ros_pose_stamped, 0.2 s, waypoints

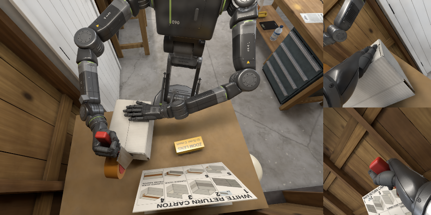R 685 -86 395, 7 100 5, 97 -8 23, 0, tips 47 64 99, 20 35 75, 5 33 76, -9 29 75, -18 27 80. L 460 -126 136, 7 -44 -89, -13 88 -45, 30, tips 56 -104 75, 27 -144 97, 4 -154 102, -18 -145 98, -40 -123 85. Base. Camera 753 73 874, -43 -14 -89, -23 97 -4
right_pose: {position: {x: 0.6854, y: -0.0861, z: 0.3952}, orientation: {x: -0.448, y: -0.526, z: -0.581, w: 0.431}}
right_gripper: {position: 0.0000}
right_thumb: {thumb_x: 0.0473, thumb_y: 0.0639, thumb_z: 0.0989}
right_index: {index_x: 0.0196, index_y: 0.0351, index_z: 0.0754}
right_middle: {middle_x: 0.0052, middle_y: 0.0333, middle_z: 0.0756}
right_ring: {ring_x: -0.0086, ring_y: 0.0285, ring_z: 0.0746}
right_little: {little_x: -0.0181, little_y: 0.0269, little_z: 0.0797}
left_pose: {position: {x: 0.4595, y: -0.1259, z: 0.1361}, orientation: {x: -0.069, y: 0.971, z: -0.230, w: 0.017}}
left_gripper: {position: 0.0299}
left_thumb: {thumb_x: 0.0559, thumb_y: -0.1037, thumb_z: 0.0745}
left_index: {index_x: 0.0266, index_y: -0.1435, index_z: 0.0970}
left_middle: {middle_x: 0.0043, middle_y: -0.1538, middle_z: 0.1016}
left_ring: {ring_x: -0.0178, ring_y: -0.1449, ring_z: 0.0977}
left_little: {little_x: -0.0398, little_y: -0.1226, little_z: 0.0846}
base: {forward: 0.0000, left: 0.0000, turn_left: 0.000}

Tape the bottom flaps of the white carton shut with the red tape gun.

right_pose: {position: {x: 0.6855, y: -0.0855, z: 0.4117}, orientation: {x: -0.460, y: -0.520, z: -0.572, w: 0.437}}
right_thumb: {thumb_x: 0.0474, thumb_y: 0.0756, thumb_z: 0.0904}
right_index: {index_x: 0.0196, index_y: 0.0347, index_z: 0.0721}
right_middle: {middle_x: 0.0053, middle_y: 0.0326, middle_z: 0.0708}
right_ring: {ring_x: -0.0090, ring_y: 0.0278, ring_z: 0.0688}
right_little: {little_x: -0.0159, little_y: 0.0266, little_z: 0.0782}
left_pose: {position: {x: 0.4589, y: -0.1241, z: 0.1282}, orientation: {x: -0.069, y: 0.974, z: -0.216, w: 0.016}}
left_gripper: {position: 0.0284}
left_thumb: {thumb_x: 0.0565, thumb_y: -0.1033, thumb_z: 0.0753}
left_index: {index_x: 0.0257, index_y: -0.1405, index_z: 0.1004}
left_middle: {middle_x: 0.0043, middle_y: -0.1503, middle_z: 0.1051}
left_ring: {ring_x: -0.0176, ring_y: -0.1426, ring_z: 0.0997}
left_little: {little_x: -0.0394, little_y: -0.1224, little_z: 0.0857}
base: {forward: 0.0001, left: 0.0000, turn_left: 0.000}
